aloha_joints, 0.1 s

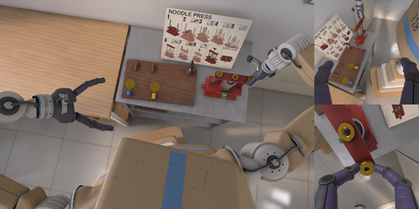R joints 90 76 -103 93 -77 -1 161, 314 -527 1015, 0 0 -100, 59 -80 0, 22, tips 0 -19 145, 0 20 145. L joints 99 53 -59 128 -61 33 -172, 289 96 1330, -3 -77 -64, -100 5 -1, 126, tips 0 75 146, 0 -74 147. Torso joints 658. Base. Camera 134 -27 1921, 19 -4 -98, -25 -97 0
[1.727, 0.918, -1.022, 2.231, -1.059, 0.584, -3.003, 1.00, 0.000, 0.075, 0.146, 0.000, -0.074, 0.147, 1.575, 1.326, -1.794, 1.623, -1.346, -0.013, 2.802, 0.18, 0.000, -0.019, 0.145, 0.000, 0.020, 0.145, 0.658, 0.000, 0.000, 0.000]

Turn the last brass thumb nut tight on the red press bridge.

[1.727, 0.918, -1.022, 2.230, -1.059, 0.584, -3.004, 1.00, 0.000, 0.075, 0.146, 0.000, -0.074, 0.147, 1.577, 1.326, -1.793, 1.621, -1.349, -0.013, 2.798, 0.07, 0.000, -0.012, 0.142, 0.000, 0.009, 0.142, 0.658, 0.000, 0.000, 0.000]
